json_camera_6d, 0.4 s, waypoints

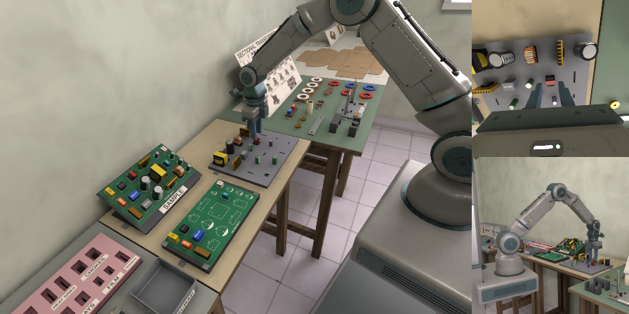R 75 -90 959, 9 77 63, 51 -58 64, 32. Base. Camera 1398, -9 -78 -63
{"arm": {"position": [0.075, -0.090, 0.959], "rotation": [-0.856, -0.262, 0.446, 0.509, -0.577, 0.638], "gripper": 0.032}, "base": [0.000, 0.000, 0.000]}

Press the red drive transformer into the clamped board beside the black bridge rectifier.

{"arm": {"position": [0.078, -0.065, 0.980], "rotation": [-0.853, -0.264, 0.449, 0.513, -0.575, 0.637], "gripper": 0.032}, "base": [0.000, 0.000, 0.000]}
